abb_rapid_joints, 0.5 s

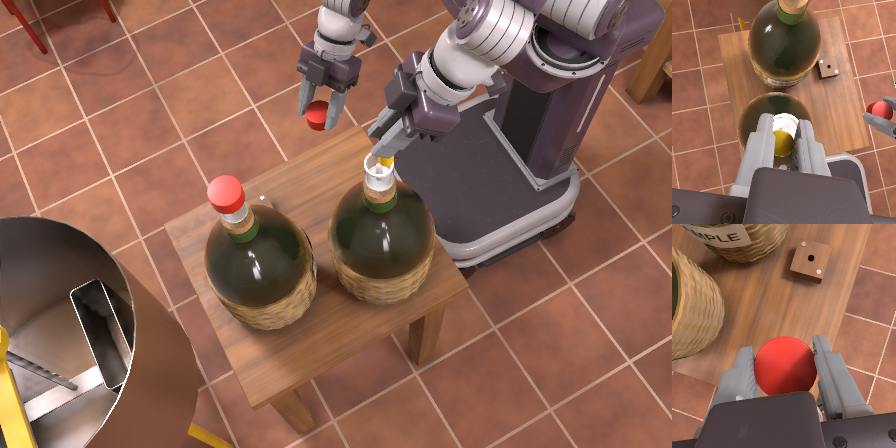R joints -30 23 41 107 0 -20 0, 417 13 214, 43 24 -87, 49 -87 0, 48. L joints 23 -17 28 116 40 33 -72, 410 250 458, 51 -17 -84, -32 -95 -1, 19. Torso joints 660. Base. Camera 624 669 1219, -13 -40 -91, -89 44 -7
T_ROB_R: MoveAbsJ [-29.5,22.9,40.8,106.6,0.1,-20.0,-0.1], vmax, fine, tool0;
T_ROB_R: g_MoveTo 48.0;
T_ROB_L: MoveAbsJ [22.6,-16.9,28.2,116.3,40.2,32.9,-72.1], vmax, fine, tool0;
T_ROB_L: g_MoveTo 19.0;
Set_torso [659.9];
Set_base [0.0,0.0,0.0];

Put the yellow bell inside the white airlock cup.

T_ROB_R: g_MoveTo 35.7;
T_ROB_L: MoveAbsJ [21.0,-16.7,28.1,116.7,39.6,31.9,-70.6], vmax, fine, tool0;
T_ROB_L: g_MoveTo 1.0;
Set_base [0.0,0.2,0.0];
